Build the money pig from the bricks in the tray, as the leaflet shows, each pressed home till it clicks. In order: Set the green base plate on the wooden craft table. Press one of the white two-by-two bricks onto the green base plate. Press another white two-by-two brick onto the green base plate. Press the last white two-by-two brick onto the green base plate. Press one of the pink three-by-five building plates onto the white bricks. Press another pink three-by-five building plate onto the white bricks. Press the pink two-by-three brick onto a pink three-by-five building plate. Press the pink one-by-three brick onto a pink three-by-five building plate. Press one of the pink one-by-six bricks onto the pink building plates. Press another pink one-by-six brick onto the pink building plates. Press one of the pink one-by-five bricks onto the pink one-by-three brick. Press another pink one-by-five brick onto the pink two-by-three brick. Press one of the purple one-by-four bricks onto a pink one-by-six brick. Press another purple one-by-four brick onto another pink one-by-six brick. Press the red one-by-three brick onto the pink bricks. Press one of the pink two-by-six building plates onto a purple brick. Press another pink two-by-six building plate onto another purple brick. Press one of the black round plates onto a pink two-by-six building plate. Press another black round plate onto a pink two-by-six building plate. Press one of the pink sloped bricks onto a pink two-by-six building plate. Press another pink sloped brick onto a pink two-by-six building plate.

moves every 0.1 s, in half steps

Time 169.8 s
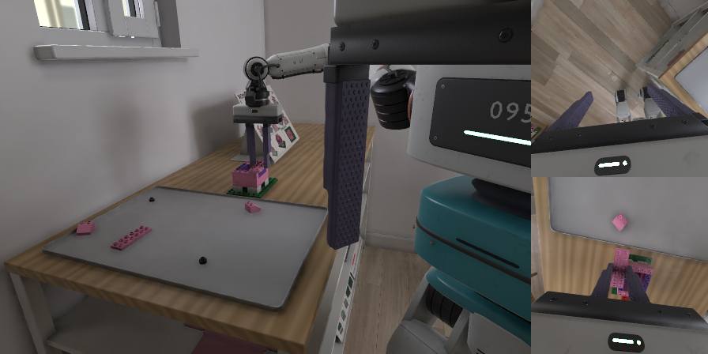C520 R494578481500600499405501532031e568503487 L524538292500600500451500587128e581496249

R488510556502506501500
R491510539502504501500
R496508523
R498506511502502501500
hold
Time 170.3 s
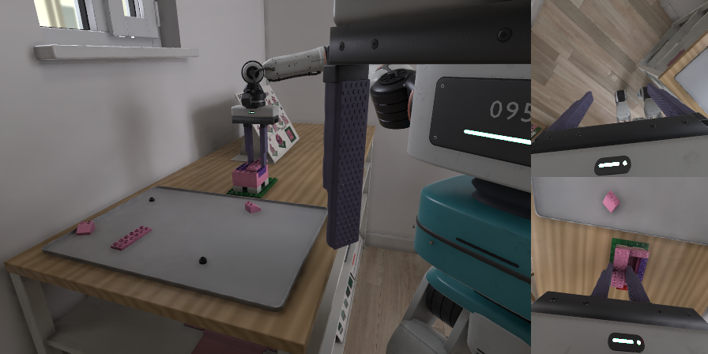C520 R492581491500600500406500535031e567504488 L524538292500600500451500587128e581496249

hold
hold
R498502499
R498504499
R500504500
R500508500
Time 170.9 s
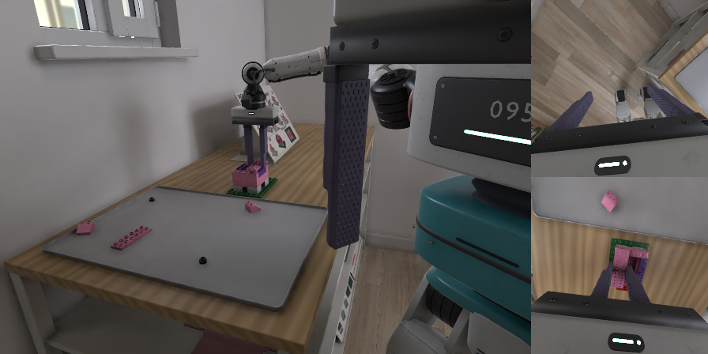C520 R492581491500600500407500536031e567504488 L524538292500600500451500587128e581496249

R500520500
R500530500
R500532500
R500524500
R500512500
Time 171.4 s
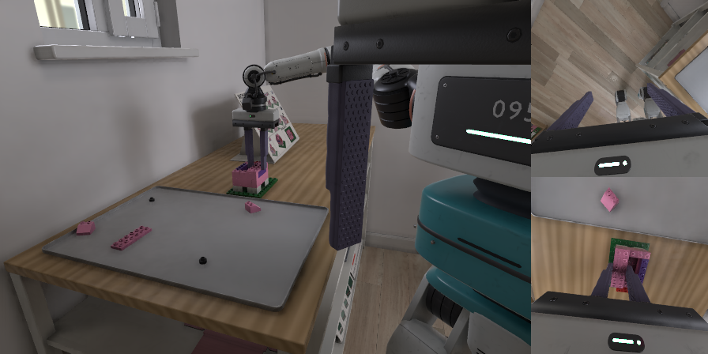C520 R492583491499600501407499536031e567504488 L524538291500600500452500587128e581496249

R500504500
R500502500
hold
hold
R501502498499500497515
R501502498499500497511
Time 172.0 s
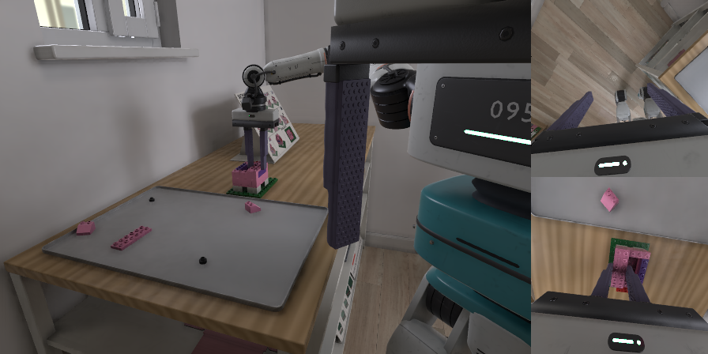C520 R492583491499600501407499536031e567504488 L524538292500600500451500587128e581496249

hold
hold
R500498500
R500484500
R498470499
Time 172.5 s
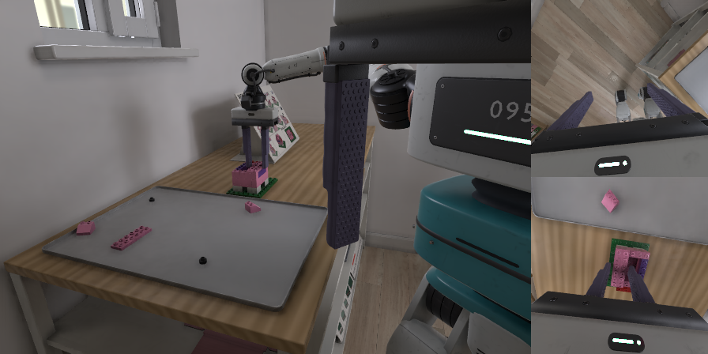C520 R492581490500600500407500536042e566504487 L524538292500600500451500587128e581496249

R488472489
R472482472
R456490456e458512501
R445492443e444518500
R435498432e432522498
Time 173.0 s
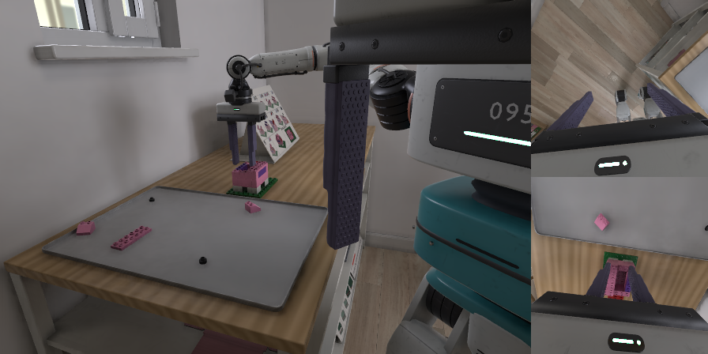C520 R483577481500600500407500536042e558505487 L524538292500600500451500587128e581496249

R429506427
R427512423500502500500
R427514423
R426514425
R426514425
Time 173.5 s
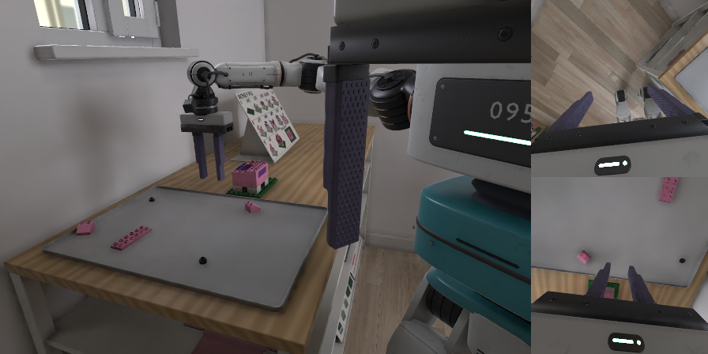C520 R461580459501600500407501537042e534516483 L524538292500600500451500587128e581496249

R427512423499502502500
R427512423
R426512425
R426514425501500503500e421546424
R427516423e429528419
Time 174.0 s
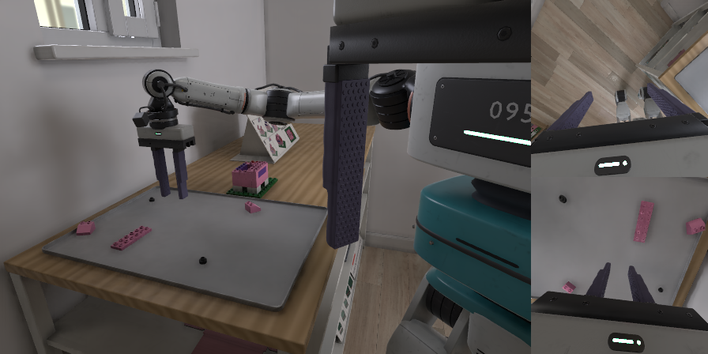C520 R442583440501600499407501538042e510534467 L524538292500600500451500587128e581496249

R429516424
R433520431
R440522440501502503500
R451520453
R461518464
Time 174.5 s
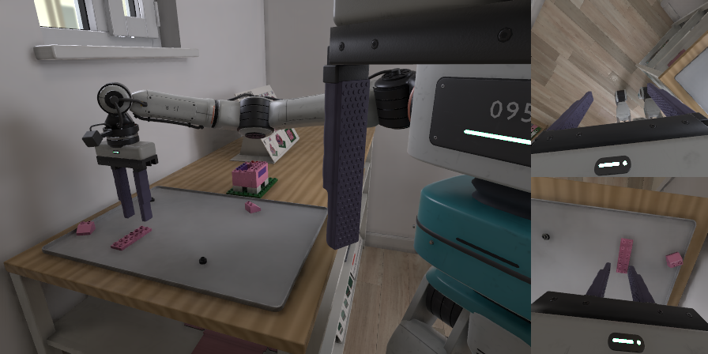C520 R424589421501600499408501539042e495537444 L524538292500600500451500587128e581496249

R473518475
R483514486
R491508495
hold
hold
